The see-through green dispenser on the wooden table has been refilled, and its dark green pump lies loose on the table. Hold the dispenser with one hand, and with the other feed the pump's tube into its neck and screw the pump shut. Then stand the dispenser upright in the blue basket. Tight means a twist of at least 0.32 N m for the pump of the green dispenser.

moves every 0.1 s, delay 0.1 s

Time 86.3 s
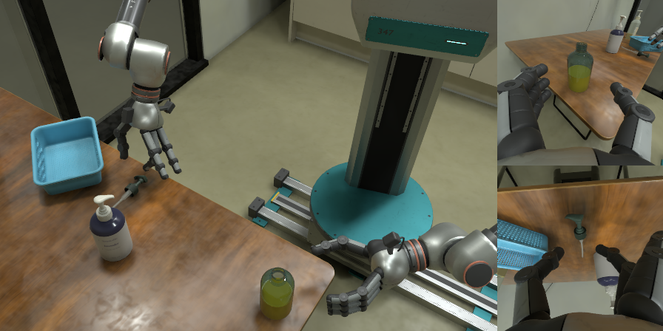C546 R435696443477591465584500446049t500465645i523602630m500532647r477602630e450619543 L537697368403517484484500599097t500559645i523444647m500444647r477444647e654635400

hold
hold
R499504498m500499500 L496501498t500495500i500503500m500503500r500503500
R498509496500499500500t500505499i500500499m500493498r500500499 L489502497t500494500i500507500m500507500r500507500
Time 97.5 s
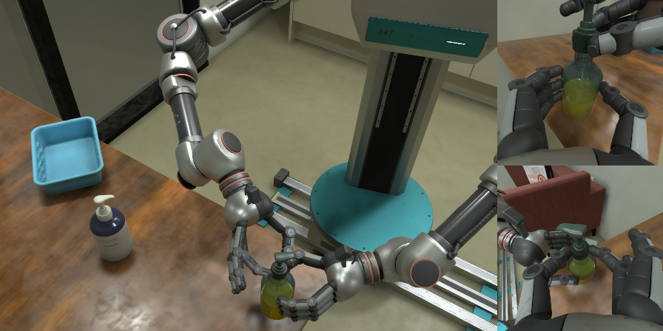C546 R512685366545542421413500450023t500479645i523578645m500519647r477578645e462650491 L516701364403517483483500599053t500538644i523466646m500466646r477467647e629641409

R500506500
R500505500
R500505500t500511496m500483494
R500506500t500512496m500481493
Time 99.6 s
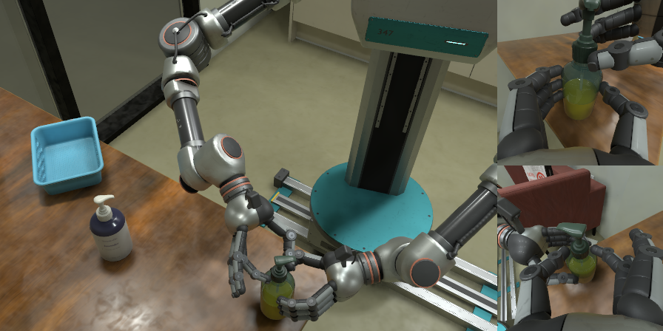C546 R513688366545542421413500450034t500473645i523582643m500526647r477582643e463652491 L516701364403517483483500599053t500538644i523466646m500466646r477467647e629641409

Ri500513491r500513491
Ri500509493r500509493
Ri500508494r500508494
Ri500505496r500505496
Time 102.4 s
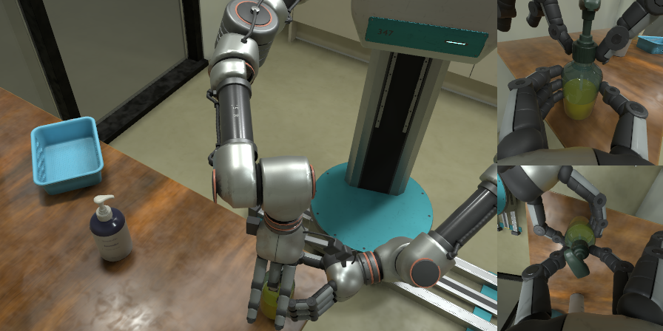C546 R513686364500600500475500403025t500478645i523601631m500521646r477601631e499617445 L516701364403517483483500599053t500538644i523466646m500466646r477467647e629641409

R500501500500513500500t500515494i500495504m500475489r500495504
R500502500500526500500t500513495i500495504m500479491r500495504
R500502500500540500500t500513496i500496503m500480493r500496503
R501502500500547500500t500510497i500497502m500484494r500497502
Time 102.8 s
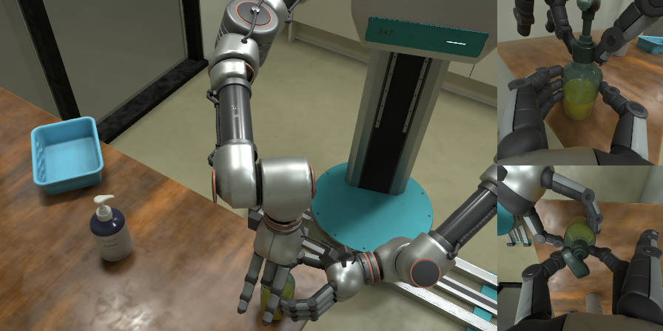C546 R513687364500600500447500415022t500479644i523592638m500519646r477592638e499617445 L516701364403517483483500599053t500538644i523466646m500466646r477467647e629641409

R501502500500549500500t500511497i500498502m500482494r500498502
R500502500500550500500e502496500
R500502500500550500500
R500502499500549500500i500499500r500499500
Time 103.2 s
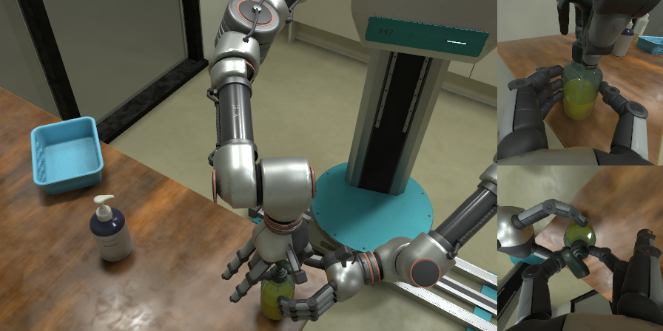C546 R513687364500600500403500475023t500478644i523589640m500519646r477589640e499616445 L516701364403517483483500599053t500538644i523466646m500466646r477467647e629641409

R499502499500549500500i500498501m500483494r500498501
R499502499500550500500t500510497i500496502m500484495r500496502
R499502500500550500500i500495503m500485495r500495503
R499502500500550500500t500509497
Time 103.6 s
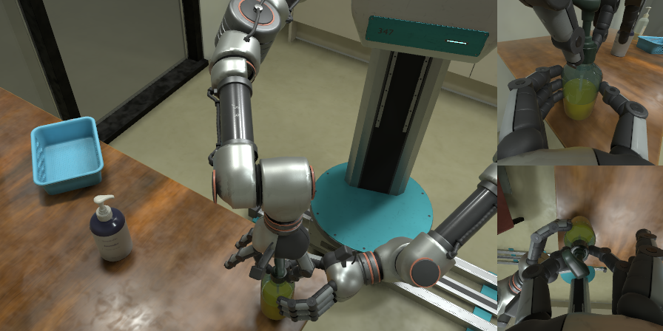C546 R514687364500600500413500549023t500478644i523586641m500519646r477586641e499616444 L516701364403517483483500599053t500538644i523466646m500466646r477467647e629641409

R499502499500549500500t500508498i500496502m500487496r500496502
R499502499500549500500
R499502500500550500500
R499503500500550500500i500498501r500498501
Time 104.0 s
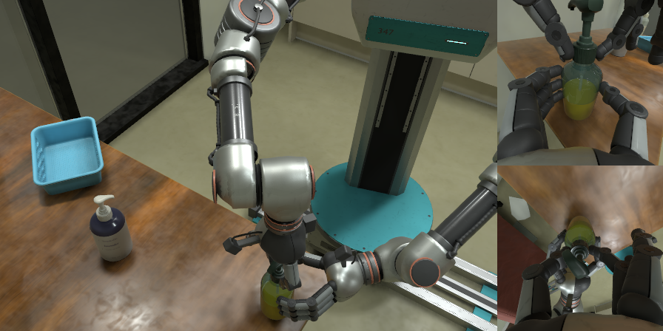C546 R514687364501600500471500596023t500478644i523582644m500519646r477582644e499615444 L516701364403518483483500599053t500538644i523466646m500466646r477467647e629641409

R498503500501550500500i500498501m500488496r500498501
R498502500501549500500t500504499i500499500m500494498r500499500e502496500
R499502500500549500500t500499500i500501500m500500501r500501500
R499502500500536500500m500501500
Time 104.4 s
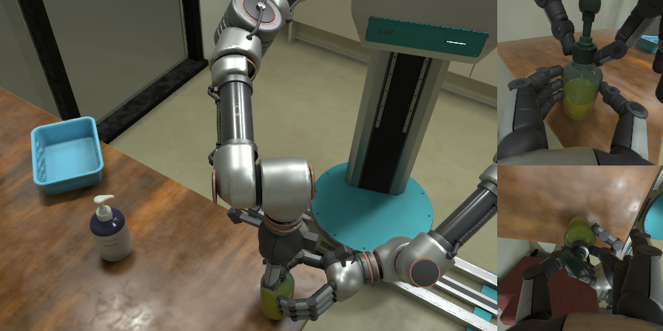C546 R514687364500600500545500589024t500478644i523580644m500520646r477580644e499614444 L516701364403517483483500599053t500538644i523466646m500466646r477467647e629641409

R498502500500516500500t500498500m500501500
Rt500498500m500502500
Rt500496500m500503500
Rt500493500i500508495m500508500r500508495
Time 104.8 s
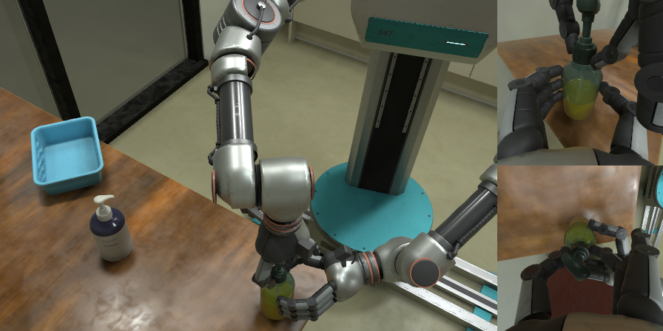C546 R513687364500600499565500576028t500476645i523582644m500522647r477582644e499614444 L516701364403518483483500599053t500538644i523466646m500466646r477467647e629641409

Rt500494500i500513491m500507500r500513491
Rm500505500
R500500500500496500500i500511492r500511492
R500500500500488500500i500510492r500510492
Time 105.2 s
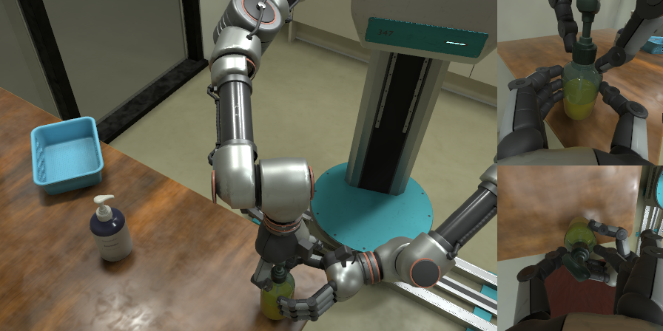C546 R513687364500600499564500577041t500470645i523593637m500529647r477593637e499614445 L516701364403517483483500599053t500538644i523466646m500466646r477467647e629641409

R500500500500476500500i500508494r500508494
R500500500500463500500
R500500500500455500500i500503498r500503498
R500499500500453500500
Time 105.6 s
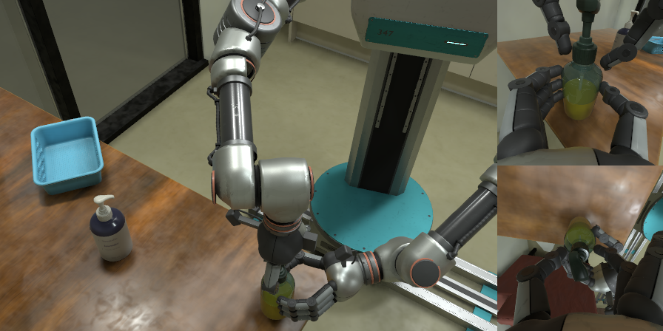C546 R513687364501600500525500597041t500470645i523602630m500529647r477602630e499615444 L516701364403517483483500599053t500538644i523466646m500466646r477467647e629641409

R500499500500453500500
R500500500500452500500
R500500500500452500500i500501499r500501499
R500500500500453500500
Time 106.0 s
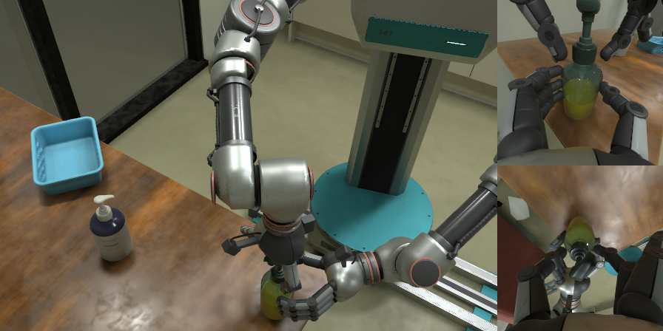C546 R513687364501600500453500588041t500470645i523602630m500529647r477602630e499616444 L516701364403517483483500599053t500538644i523466646m500466646r477467647e629641409

R500500500500453500500
R500500500500453500500
R501499500500453500500i500502498
R500499500500453500500r500502498
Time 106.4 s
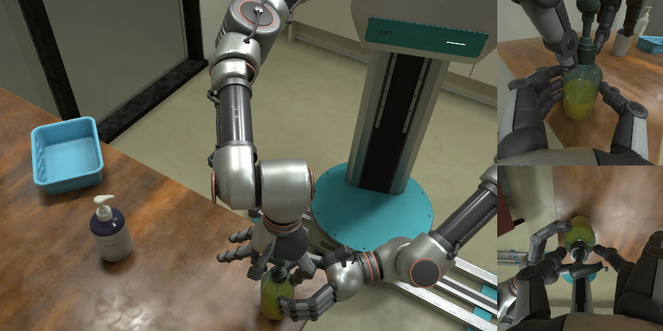C546 R513687364500600501406500535041t500470645i523601631m500529647r477601631e499617444 L516701364403517483483500599053t500538644i523466646m500466646r477467647e629641409

R500500500500453500500
R500500500500453500500
R500500500500453500500e499498501
R500500500500453500500
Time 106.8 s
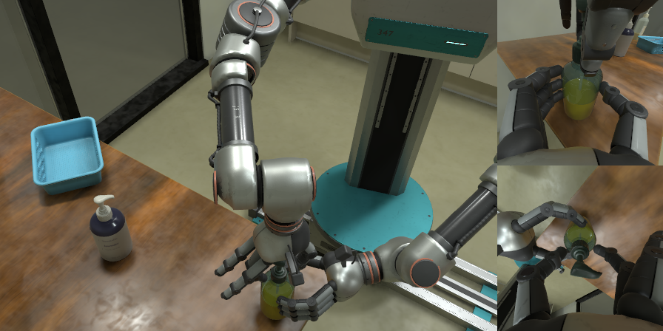C546 R514687364500600501407500463041t500470645i523601631m500529647r477601631e499617444 L516701364403517483483500599053t500538644i523466646m500466646r477467647e629641409

R500499500500452499500
R500500500500452499500
R499500500500459500500t500504500i500502498m500495500r500502498
R500500500500471500500
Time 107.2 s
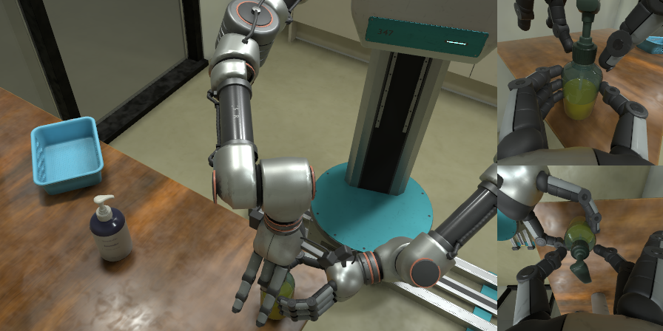C546 R513687364500600500455500411041t500470645i523601631m500529647r477601631e499617444 L516701364403517483483500599053t500538644i523466646m500466646r477467647e629641409

R501500500500483500500t500504500m500495500
R500500500t500504500i500502498m500495500r500502498
R500500500500499500500t500504500m500495500
Rt500504500
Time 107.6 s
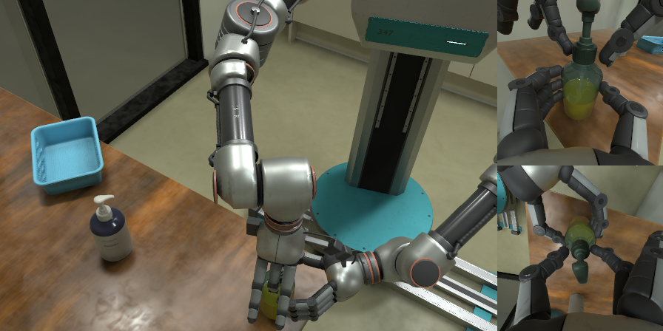C546 R513687364500600500476500403031t500474645i523600631m500523647r477600631e499617445 L516701364403517483483500599053t500538644i523466646m500466646r477467647e629641409

Rt500504500m500499500
Rt500502499i500502498m500494498r500502498
R500500500500505500500t500507498i500499500m500486495r500499500
R500500500500513500500t500506498i500495504r500495504
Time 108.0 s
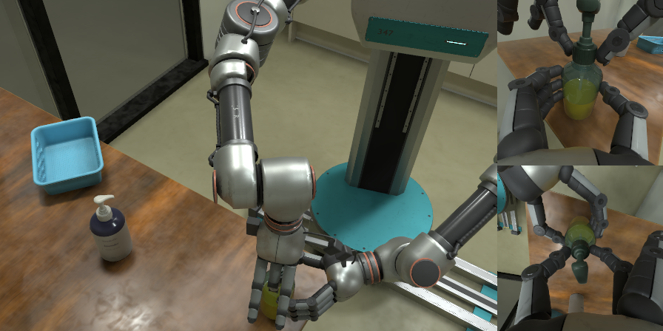C546 R513687364500600500475500403026t500477644i523600632m500521647r477600632e499617445 L516701364403517483483500599053t500538644i523466646m500466646r477467647e629641409

R500500500500524500500i500493505m500488496r500494505
R500500500500538500500t500507498i500495504m500488496r500495504
R500500500500547500500t500508498i500497502m500487496r500496503
R500500500500549500500t500509497i500499501m500485495
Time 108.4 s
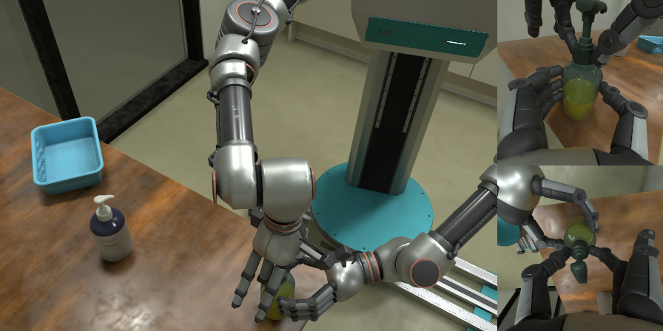C546 R513687364500600500434500425024t500478644i523590639m500519646r477592638e499617444 L516701364403517483483500599053t500538644i523466646m500466646r477467647e629641409

R500500500500550500500t500510497m500484494r500497502e501496500
R500500500500550500500t500511497i500498501m500483494
R500500500500549500500t500510497i500499501m500484495
R500500500500549500500
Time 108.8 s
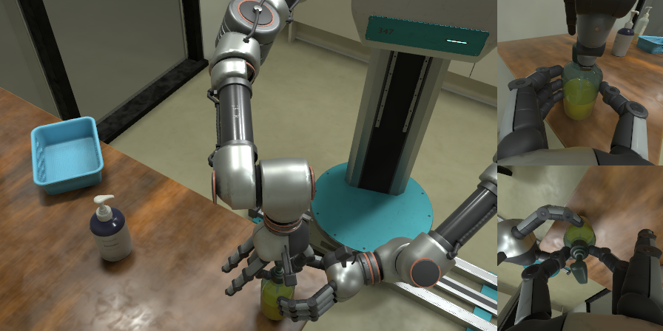C546 R513687364500600501400500491023t500478644i523589640m500519646r477589640e499616444 L516701364403517483483500599053t500538644i523466646m500466646r477467647e629641409

R500500500500550500500t500509497i500498501m500486495r500499501
R500500500500550500500t500506498i500499501m500490496
R500500500500549500500
R499500500500549500500i500498501m500490497
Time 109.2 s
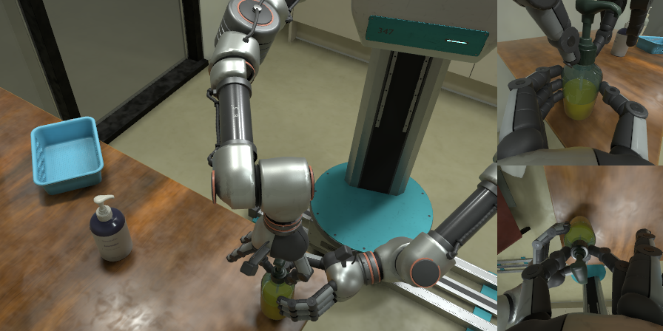C546 R514687364501600500422500563023t500478644i523588641m500519646r477588641e499616445 L516701364403518483483500599053t500538644i523466646m500466646r477467647e629641409

R499500500500550500500t500508498i500499500m500488496r500501499
R500500500501550500500t500510497m500486495
R500500500501549500500i500499501m500485495e503496499
R500501500500549500500i500496502
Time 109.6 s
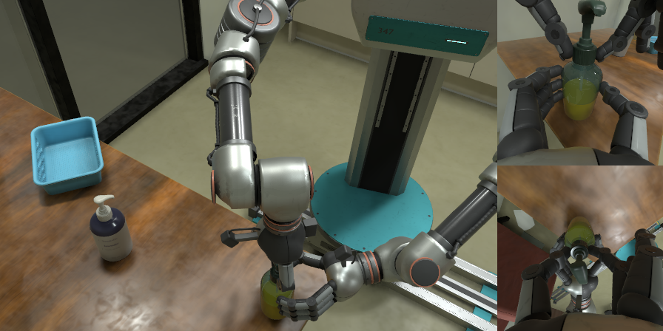C546 R514687364501600500488500599023t500478644i523586641m500519646r477585642e499616445 L516701364403518484483500599053t500538644i523466646m500466646r477467647e628641409

R500500500500550500500i500496502
R499500500500550500500i500500499m500486495
R499500500500538500500t500509497i500499500
R499500500500518500500i500497501m500487496
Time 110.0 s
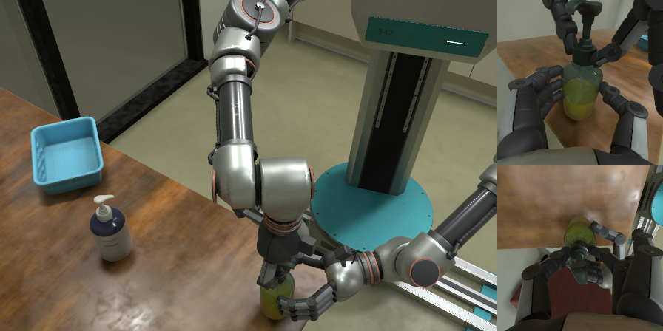C546 R514687364501600499558500581023t500478644i523583643m500519646r477584643e499614445 L516701364403518484483500599053t500538644i523466646m500466646r477467647e629641409

Ri500495502m500488496
Rt500508498i500495502
hold
Rt500504499i500500501m500494498r500502499
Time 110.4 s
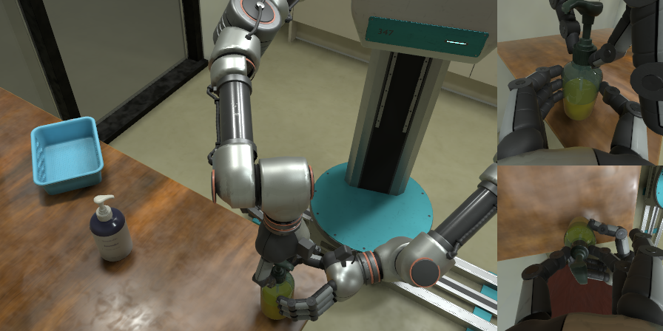C546 R514687364501600499565500576023t500478644i523579644m500519646r477584643e499614445 L516701364403518484483500599053t500538644i523466646m500466646r477467647e629641409

R500500500500499500500t500500499i500502499m500499500r500501500
R499500500500498500500t500499500m500501500
Rt500498500m500501500
R500500500500495500500t500498500m500502500
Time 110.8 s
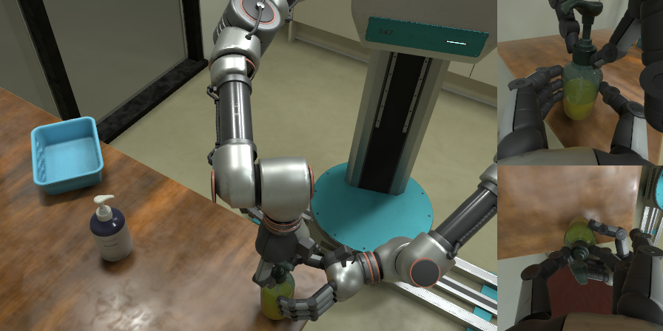C546 R513687364501600499564500577026t500477644i523580644m500521647r477584643e499614445 L516701364403518483483500599053t500538644i523466646m500466646r477467647e629641409

R500500500500487500500t500497500i500502499m500503500
R500501500500475500500t500493500i500511494m500508499r500509494
R500501500500462500500t500495501i500513492m500507500r500510493
R500500500500454500500t500496500i500513492
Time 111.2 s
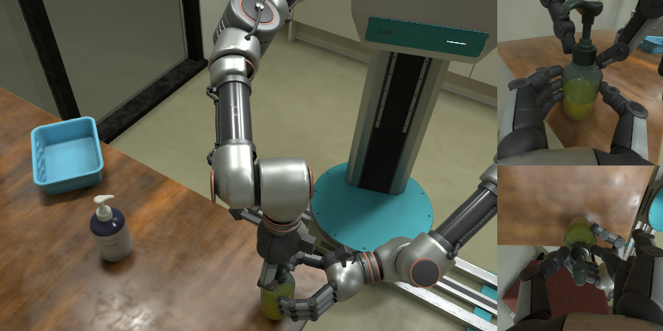C546 R513687364501600500539500592035t500473644i523585641m500525646r477588641e499615445 L516701364403518483483500599053t500538644i523466646m500466646r477467647e629641409

R501500500500451500500i500511492r500508494
R500500500500451500500i500508494r500509493
R500500500500451500500t500499500i500507495
R500500500500451500500r500505495
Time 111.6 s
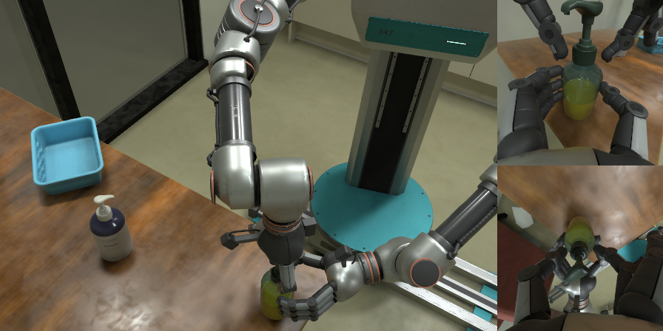C546 R513687364501600500466500594041t500470645i523598633m500529647r477599633e499616444 L516701364403517483483500599053t500538644i523466646m500466646r477467647e629641409

R500500500500451500500i500503497
R501500499499451500500i500501499
R500500500499452500500i500501499
R500500500500452500500r500502498
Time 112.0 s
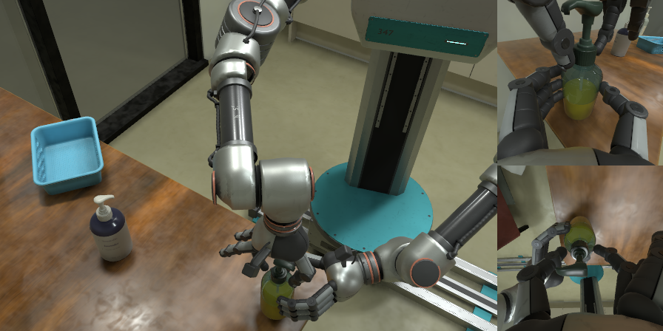C546 R513687364500600500410500544041t500470645i523602630m500529647r477599633e499617444 L516701364403517483483500599053t500538644i523466646m500466646r477467647e629641409

R500500500500451500500e501498500
R500500500500451500500r500502498
R500500500500451500500
R500500500500451500500r500502498
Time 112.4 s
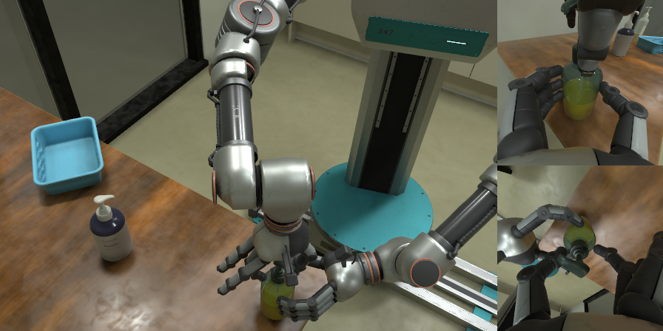C546 R513687364500600500404500471041t500470645i523603629m500529647r477597634e499616444 L516701364403517483483500599053t500538644i523466646m500466646r477467647e629641409

R500500500500451500500
R500500500500458500500t500505500m500494500r500506494
R500500500500471500500t500511500m500488500
R500500500500483500500t500511500m500488500
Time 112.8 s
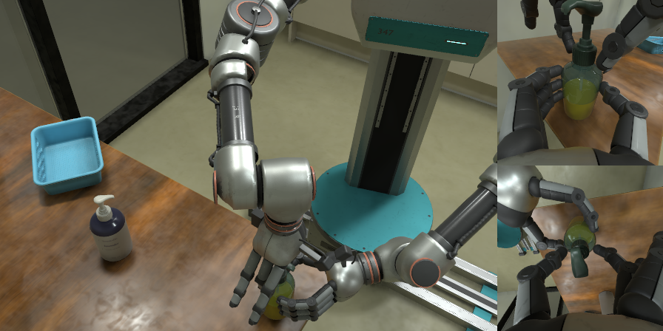C546 R513687364499600500443500418038t500471645i523603629m500527647r477596635e499617444 L516701364403517483483500599053t500538644i523466646m500466646r477467647e629641409

Rt500502500m500496499
Rt500509497i500496503m500485494r500503497
R500501500500500500500t500518492i500494505m500470485r500500499
Rt500526488i500494505m500462479r500497502
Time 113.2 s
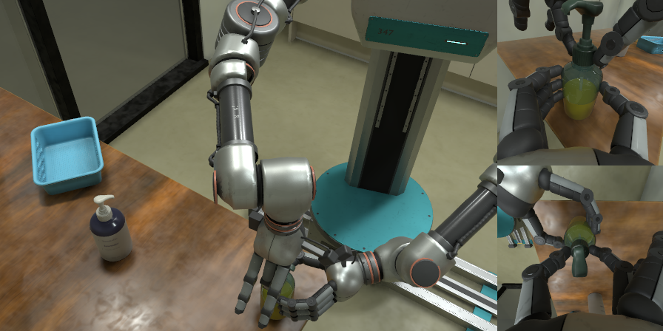C546 R513687364499600500452500412024t500478644i523601631m500520646r477597634e499617445 L516701364403517483483500599053t500538644i523466646m500466646r477467647e629641409

Ri500494505r500496503
R501499500500502500500t500525489i500494505m500463480r500497503
R501499500500505500500t500522491i500493505m500466483r500498501
R500500500500516500500t500516494i500493504m500474489r500498501
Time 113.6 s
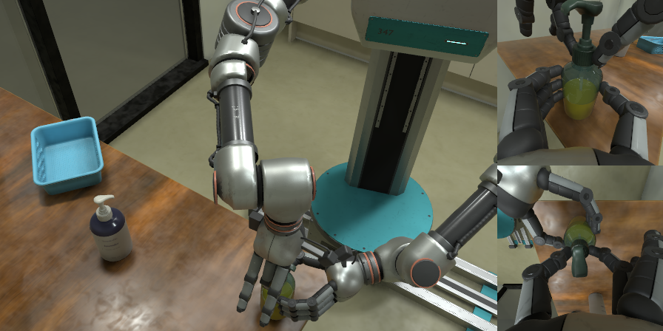C546 R513687364499600500450500413021t500479644i523594636m500518646r477590639e499617445 L516701364403517483483500599053t500538644i523466646m500466646r477467647e629641409

R500500500500534500500t500510497i500493504m500483494r500496503
R500500500500545500500i500493504r500494503
R500500500500548499500t500513495i500493504m500478491r500495503
R500500500500548499500t500517494i500493504m500475489r500499501
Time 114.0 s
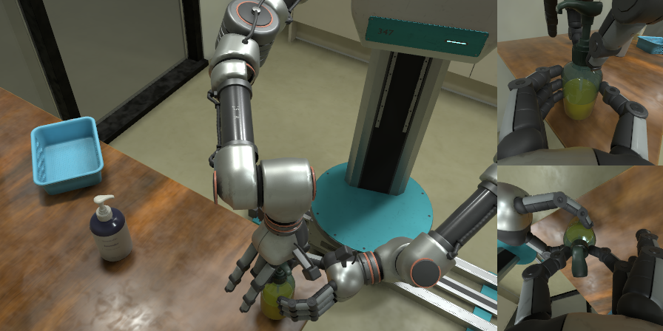C546 R513687364499600500413500451022t500479644i523586641m500519646r477585642e499617444 L516701364403517483483500599053t500538644i523466646m500466646r477467647e629641409

R500500500500548500500t500519492i500494503m500471486r500498501
R500500499500548500500t500522491i500495502m500468484r500499500e502495499 Le500499500
R500500499500548500500t500524489m500465481r500501499
R500500499500543500500t500525488m500463479r500499500
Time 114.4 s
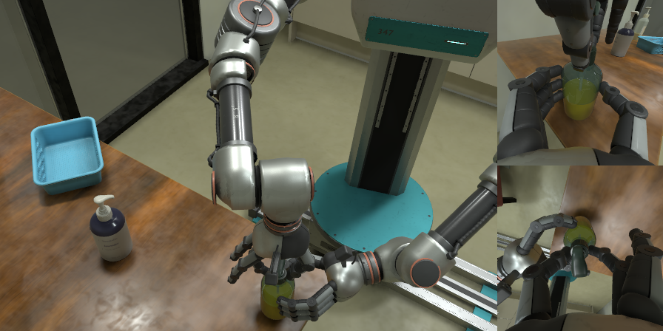C546 R513687364500600500403500523021t500479644i523579645m500518646r477583643e499616444 L516701364403518483483500599053t500538644i523466646m500466647r477467647e629641409

R499500500500533500500m500463480r500497501
R499500500500525500500r500497502
R499500500500523500500r500497501
R499500499500523500500t500524489r500497501
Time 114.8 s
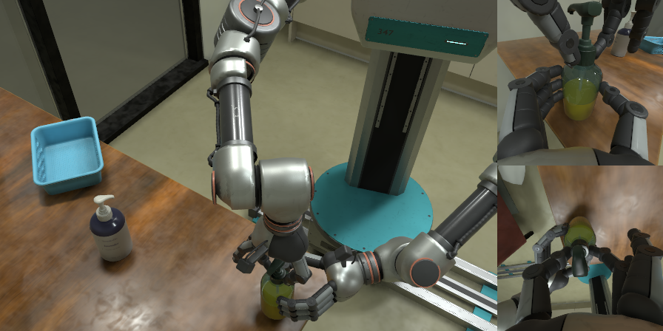C546 R514687364501600500425500566021t500480644i523577645m500518646r477582644e499616444 L516701364403518483483500599053t500538644i523466647m500466647r477467647e629641409

R499500499500523500500r500499500
R499500500500524500500r500498501
R499500500500524500500
R499500500500523500500
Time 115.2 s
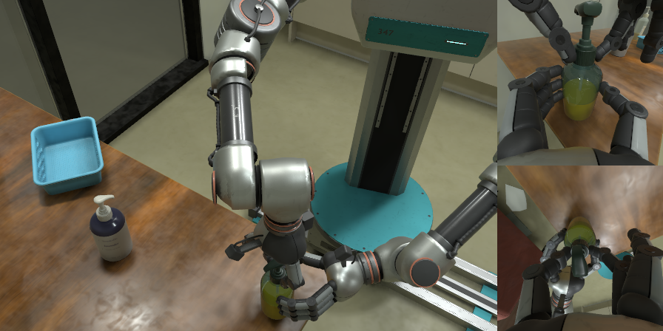C546 R514687364501600500454500589021t500480644i523577645m500518646r477579645e499616444 L516701364403518484483500599053t500538644i523466647m500466647r477467647e628640409

R499500499500523500500
R499500499500524500500
R498500500500524500500
R498500500500519500500
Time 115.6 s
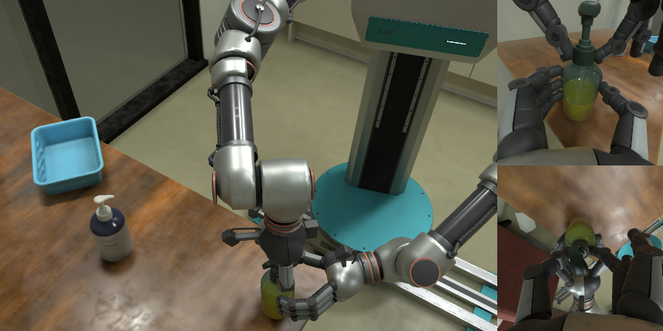C546 R514687364501600500487500599021t500479644i523577645m500519646r477578645e499615444 L516701364403518484484500599053t500537644i523466647m500466647r477466647e628640409

L500501499
R499500500500503500500
hold
hold
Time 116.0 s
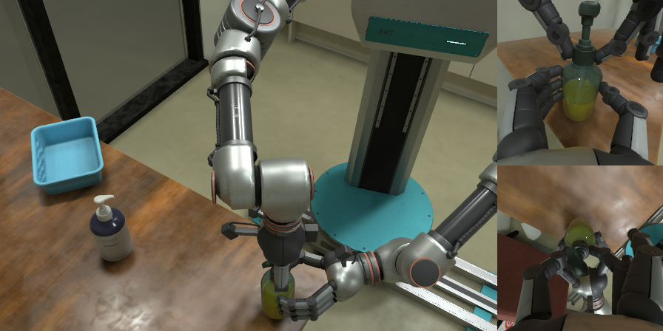C546 R514687364501600500499500600021t500479644i523577645m500518646r477578645e499615444 L516701364403518485485500599053t500537644i523466647m500466647r477466647e628640409

R499500500500494500500 Lt500485498i500508499m500509499r500509499
R500500500500488500500 Lt500500501i500501500m500501500r500501500
R500500500500486500500 Lt500501500i500499500m500499500r500499500
R500500500500486500500 Lt500501500i500499500m500498500r500498500
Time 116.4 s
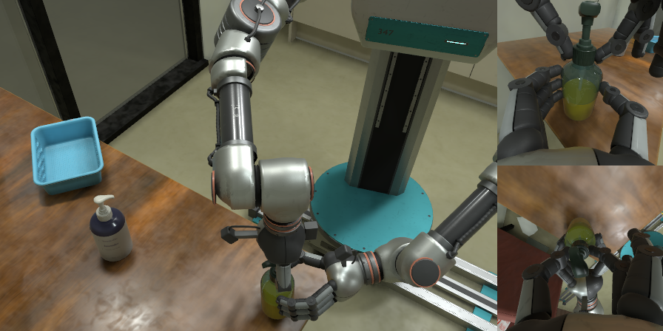C546 R513687364500600500486500599021t500479644i523577645m500519646r477578645e499615444 L516701364403518484484500599056t500539645i523465647m500465647r477466647e628640409

R500500500500491500500 Lt500500499i500498500m500498500r500498500
Lt500501500i500497500m500497500r500497500
Rt500519492i500499501m500470485r500499500 Lt500507500i500491500m500491500r500491500
Rt500513495i500497501m500478491r500497501 L501500499t500515500i500486500m500486500r500486500
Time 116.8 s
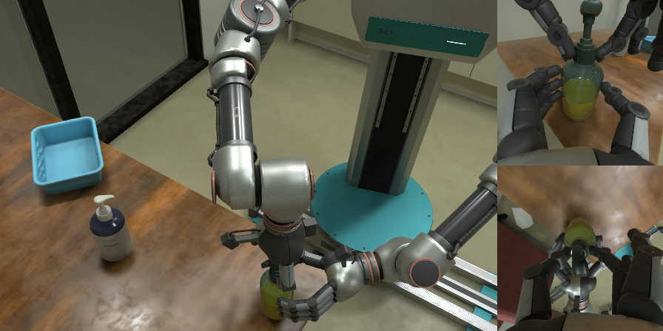C546 R513687364500600500475500597021t500480644i523577645m500519646r477578645e499616444 L516701364403517484483500599061t500541644i523463647m500463647r477463647e629641409

Rt500510497i500498501m500483494r500498501 L505499500t500518500i500486500m500485500r500485500
Ri500499500 L511498502t500510500m500490499r500490499
R500496499i500501499r500501500 L521496504t500504500
R500490499 L530493505
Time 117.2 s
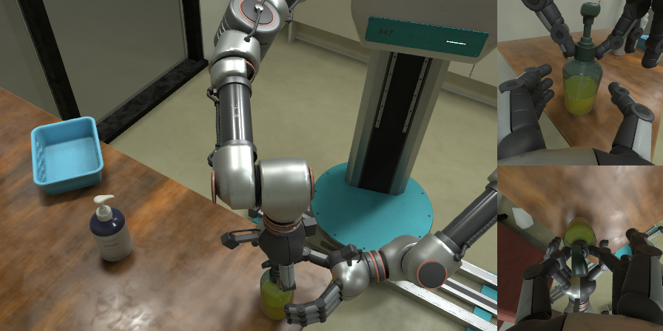C546 R513687364500600500475500597023t500478644i523575646m500519646r477576646e499615444 L520701364403518483483500599090t500556645i523449647m500448647r477448647e632640407

R501479500t500513495i500502499m500481492r500501499 L534490505t500499500
R500469501t500512496m500483494r500501499 L533486506
R498463502500501500500t500515495m500479492 L531483507
R495462505500502500500t500517494m500475489 L527481505
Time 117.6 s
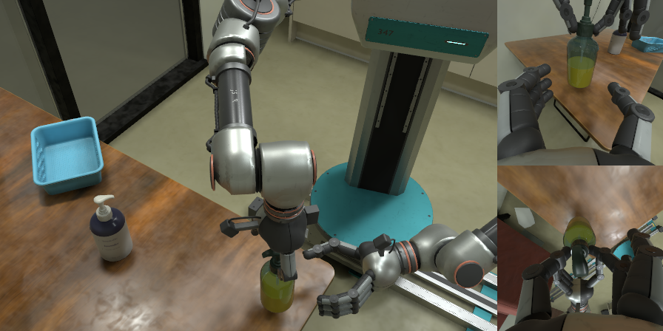C546 R513677364500600500476500597023t500478644i523577645m500519646r477577645e499611445 L534696367403518483482500598090t500554645i523448647m500447646r477447646e650635401

R488468511500505500500t500519492m500471486 L520485503
R479476518500508500500t500521490m500467483 L512490502
R470483526500511500500t500524489m500464480e469481525 L505496502
R464489532501513500500t500525489m500462479 L500499501
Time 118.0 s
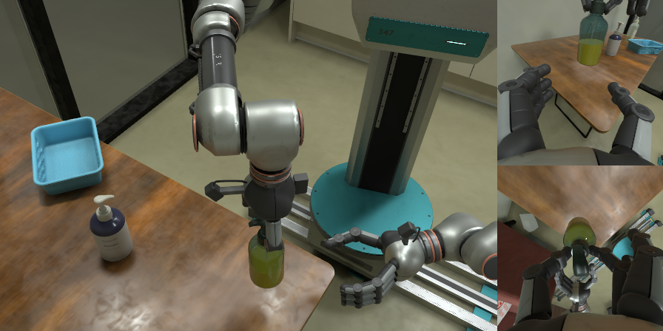C546 R506664370500600499485501599021t500480644i523577645m500519646r477577645e492602450 L542690368403518483483500599090t500555645i523448647m500447646r477447646e661630398

R462491534501514499500t500524489
R461492534500515499500
R461492535500515500500
R462492535501514500500
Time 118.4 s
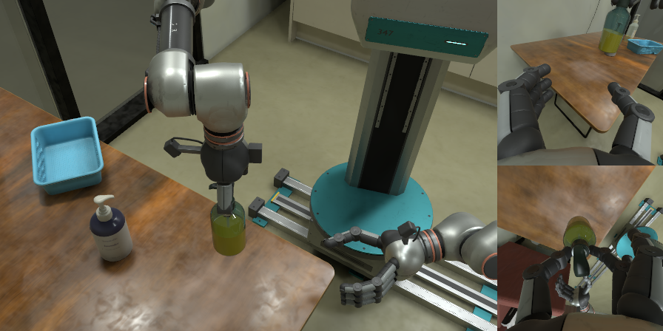C546 R489661385501600499508501600021t500480644i523577645m500519646r477577645e476597465 L542690368403518483483500599090t500555645i523448647m500447646r477447646e661629398

R462494534501513500500
R461495534501512500500
R460497534501510500500e480499536
R460498533500508500500e483498533
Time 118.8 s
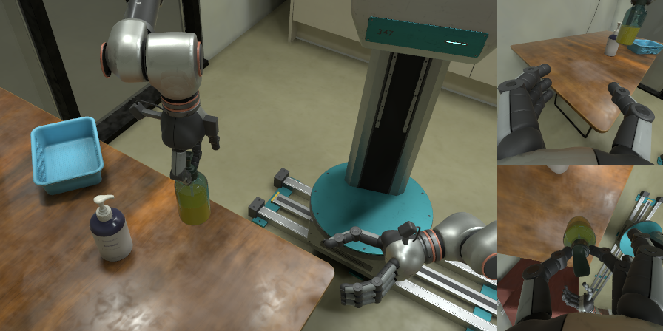C546 R471658400501600500527500596021t500480644i523577645m500519646r477577645e464596481 L542690368403517483483500599090t500555645i523448647m500447646r477447646e661629398

R460498533500507500500
R460498534501507500500
R460499534501507500500
R460499533500507501500
